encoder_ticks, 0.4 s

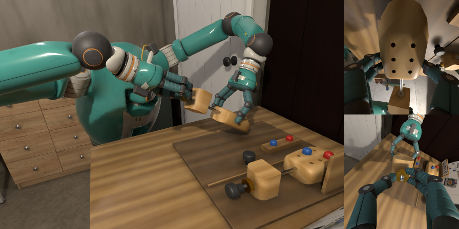R joints 85 91 -39 125 -58 44 -133, 464 -102 1023, 23 80 -55, 95 -7 30, 19, tips 0 -19 145, 12 15 146, -12 19 146. L joints 137 63 -109 94 -35 57 20, 510 52 923, -17 -52 -84, 95 -31 0, 75, tips 0 47 145, 12 -46 146, -12 -43 147. Torso joints 370. Base. Camera 789 -464 1160, -66 65 -37, 72 69 -8
3015,3086,1602,3474,1386,2548,533,19,0,-19,145,12,15,146,-12,19,146,3604,2762,811,3121,1651,2700,2275,75,0,47,145,12,-46,146,-12,-43,147,370,0,0,2048

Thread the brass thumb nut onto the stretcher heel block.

3045,3077,1565,3475,1369,2537,744,4,0,1,136,12,1,140,-12,2,140,3604,2765,812,3124,1652,2699,2274,60,0,3,133,12,-11,139,-12,-8,139,370,0,0,2048
